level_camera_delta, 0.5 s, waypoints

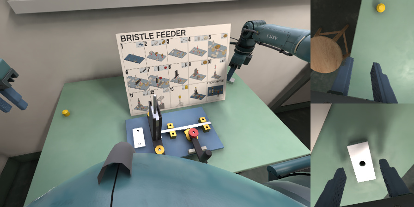R 369 418 537, 0 100 -1, 56 1 83, 53. L -371 274 223, 0 100 0, 98 0 21, 29. Base. Head -12 50. Camera 1257, 0 77 64, 100 0 0

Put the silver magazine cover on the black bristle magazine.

R497524502501499500500 L500500500 B500500500
